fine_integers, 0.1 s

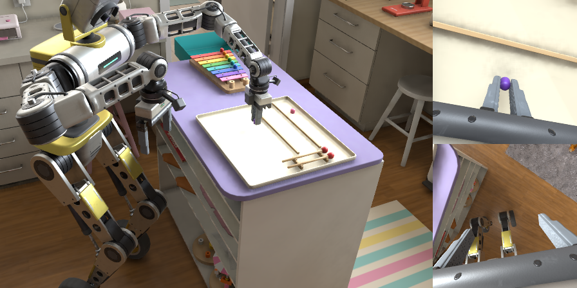R 364 -176 1018, 0 0 -100, 0 -100 0, 110. L 485 322 824, 0 0 -100, 75 -67 0, 16. Base. Camera 902 -1056 1719, -31 76 -58, 92 40 2
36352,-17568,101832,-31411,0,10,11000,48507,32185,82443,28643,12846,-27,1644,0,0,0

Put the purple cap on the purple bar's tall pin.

36344,-17565,101839,-31411,2,6,11000,47216,34339,85461,28643,12847,-46,0,-15,0,0
